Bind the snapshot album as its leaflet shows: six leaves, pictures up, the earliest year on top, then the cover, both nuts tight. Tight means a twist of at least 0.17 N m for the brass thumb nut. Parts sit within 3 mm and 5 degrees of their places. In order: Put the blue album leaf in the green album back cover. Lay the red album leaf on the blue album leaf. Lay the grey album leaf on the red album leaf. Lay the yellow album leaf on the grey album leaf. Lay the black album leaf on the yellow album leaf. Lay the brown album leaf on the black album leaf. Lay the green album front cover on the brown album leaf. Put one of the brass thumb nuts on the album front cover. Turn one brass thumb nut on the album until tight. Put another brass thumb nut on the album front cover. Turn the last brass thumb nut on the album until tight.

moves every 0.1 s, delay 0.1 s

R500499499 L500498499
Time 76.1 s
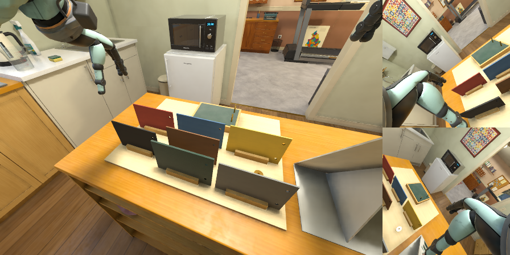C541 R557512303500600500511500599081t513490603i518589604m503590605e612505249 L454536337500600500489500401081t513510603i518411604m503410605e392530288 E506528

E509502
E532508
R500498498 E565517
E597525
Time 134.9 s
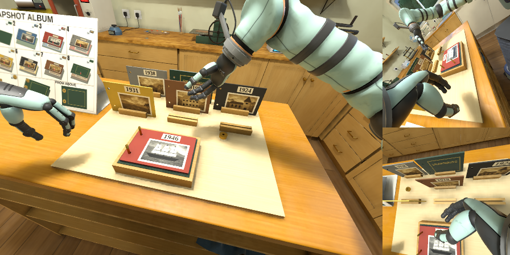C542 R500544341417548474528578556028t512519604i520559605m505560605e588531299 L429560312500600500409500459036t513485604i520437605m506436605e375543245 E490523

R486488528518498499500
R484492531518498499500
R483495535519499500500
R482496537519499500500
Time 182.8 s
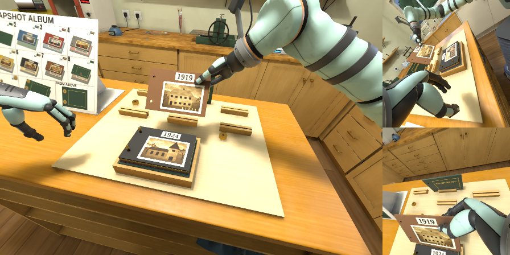C541 R506543344414548484525568569000t512532604i520542605m504543604e596536297 L429560312500600500409500459036t513485604i520437605m506436605e375543245 E490523

R493506475482500501500
R493506476482501500500
R494507478482501500500
R494508479483501501500
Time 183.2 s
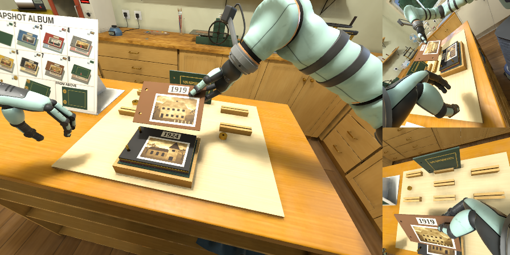C541 R503546333413541473525584548000t512532604i520542605m504543604e594537298 L429560312500600500409500459036t513485604i520437605m506436605e375543245 E490523

R495510482483501502500
R496511485482501502500
R497512487482502502500
R497514489483502502500
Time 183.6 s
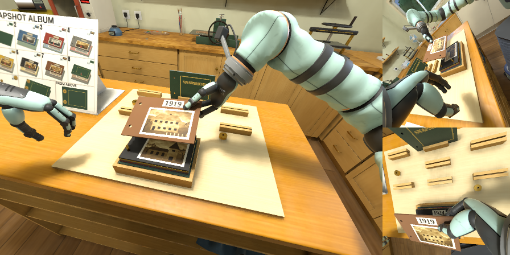C541 R500551325412531465524594523000t512532604i520542605m504543604e593541299 L429560312500600500409500459036t513485604i520437605m506436605e375543245 E490523

R497514490485501502500
R498513492488501501500
R499509495493500501500
R500505497
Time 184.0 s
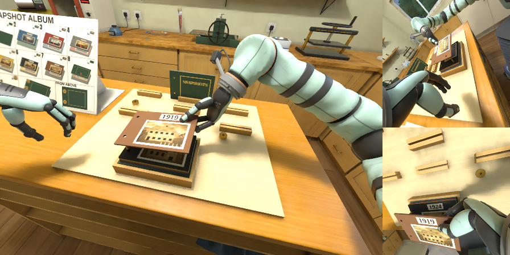C541 R499558321410520461522598498000t512532604i520542605m504543604e593548300 L429560312500600500409500459036t513485604i520437605m506436605e375543245 E490523

R501501498500500500500
R501499499
hold
hold
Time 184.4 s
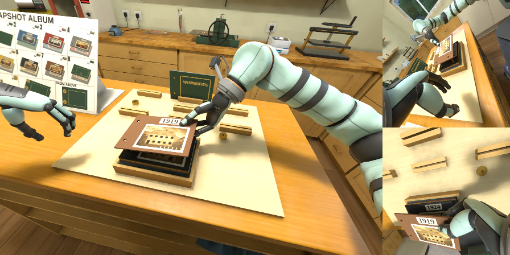C541 R499559321410519461522598498000t512532604i520542605m504543604e593549300 L429560312500600500409500459036t513485604i520437605m506436605e375543245 E490523

R501501500497499500500
R501504500495498500500
R500505500497499500500
R500505499499500500500
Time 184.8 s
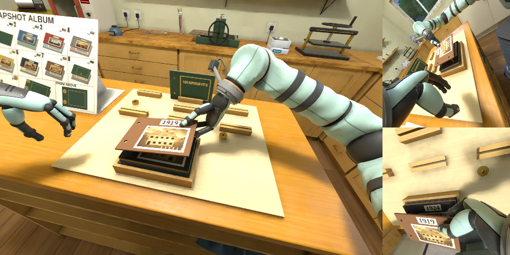C541 R499560321411517459522597494000t512532604i520542605m504543604e592549300 L429560312500600500409500459036t513485604i520437605m506436605e375543245 E490523

R501504499
R501503499
R500503499
R500503499
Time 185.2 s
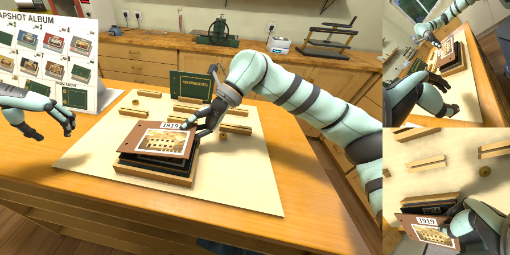C541 R499563321411517459522597493000t512532604i520542605m504543604e592551300 L429560312500600500409500459036t513485604i520437605m506436605e375543245 E490523

R501502499500500499500
R501502499
R500501499500500499500
hold
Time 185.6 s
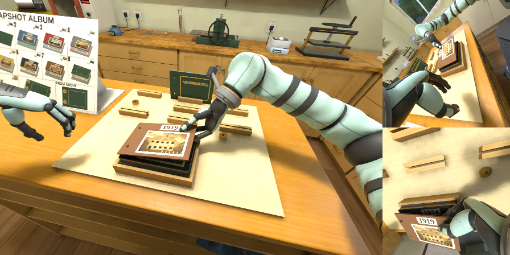C541 R499564321411518459523597493000t512532604i520541605m504543604e592551300 L429560312500600500409500459036t513485604i520437605m506436605e375543245 E490523

hold
R501500499499500500500t503523490i496488495m500491495
R501500499499500499500t501508497i499496498m500497498
R500499500500500499500t500499500i500501500m500501500
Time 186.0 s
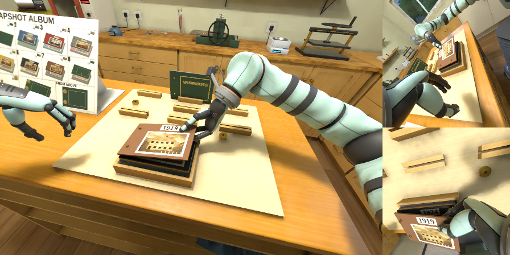C541 R499564321411520458525596492000t513531604i520541605m506542605e592551301 L429560312500600500409500459036t513485604i520437605m506436605e375543245 E490523

R500499500500500499500i500502500
R501498499t500500499i501506501m499503500
R503498499t500500499i501505501m499504500
R506498498t500496500i501510500m500508500
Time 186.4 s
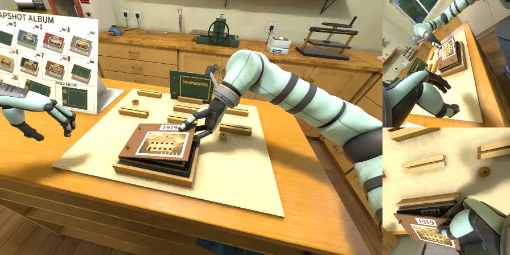C541 R499564321412521458526596492002t512528604i520542606m505544605e591550301 L429560312500600500409500459036t513485604i520437605m506436605e375543245 E490523

R510499497t500489500i501517499m500515500
R515502496i500516499m501517500
R519505496t500494500m501517500
R524504498m501515501
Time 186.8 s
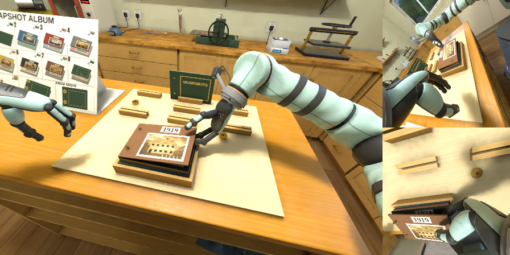C541 R503564320411521458526596493023t512519604i520554604m505555603e595550299 L429560312500600500409500459036t513485604i520437605m506436605e375543245 E490523

R526500501501500500500i500509501m501505501
R518489507507499499500m500496501
R507480512514498499500i500501500m500494501
R502478514517498499500i500499500
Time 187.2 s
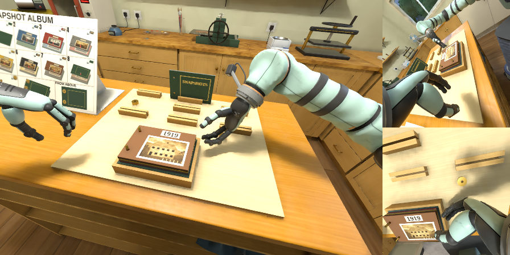C541 R512561323412526460527596503031t512518604i520561605m505562605e601546295 L429560312500600500409500459036t513485604i520437605m506436605e374543245 E490523

R501478514518498498500i500498500
R501478515519498498500m500499500
R502478515518498499500
R502478515518498499500
